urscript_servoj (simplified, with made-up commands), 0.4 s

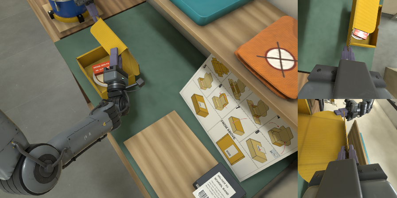R joints 0 37 -43 80 -4 54 -88, 421 -122 1010, 50 83 24, -44 0 90, 14. L joints 35 37 -50 91 -67 -15 27, 460 109 988, 5 -53 -85, -100 0 -6, 2. Torso joints 621. Base. Camera 202 -655 1638, 28 41 -87, 82 -57 -1
right: servoj([-0.0002, 0.6433, -0.7464, 1.3969, -0.0682, 0.9359, -1.5284])
right: rq_move(218)
left: servoj([0.6101, 0.6503, -0.8796, 1.5852, -1.1749, -0.2639, 0.4633])
left: rq_move(250)
set_torso([0.621])
set_base([0.000, 0.000, 0.0000])

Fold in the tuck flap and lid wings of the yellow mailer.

right: servoj([-0.1497, 0.7458, -0.5839, 1.7027, -0.1780, 0.5452, -1.1731])
right: rq_move(189)
left: servoj([0.6086, 0.6487, -0.8810, 1.5821, -1.1745, -0.2613, 0.4606])
left: rq_move(255)
set_base([0.000, 0.000, -0.0003])
